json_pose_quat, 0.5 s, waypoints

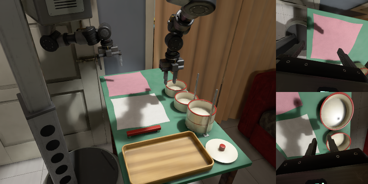R 478 -243 119, -1 0 -100, 93 -38 -1, 36. L 332 106 121, 9 0 -100, 90 -42 8, 110. Base. Camera -169 -852 625, 49 68 -54, 80 -60 -1
{"right": {"position": [0.478, -0.243, 0.119], "rotation": [0.003, -0.829, -0.559, 0.002], "gripper": 0.036}, "left": {"position": [0.332, 0.106, 0.121], "rotation": [0.023, 0.843, 0.536, 0.037], "gripper": 0.110}, "base": [0.000, 0.000, 0.000]}

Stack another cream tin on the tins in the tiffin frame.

{"right": {"position": [0.509, -0.193, 0.096], "rotation": [0.002, -0.829, -0.559, 0.001]}, "left": {"position": [0.332, 0.105, 0.121]}}
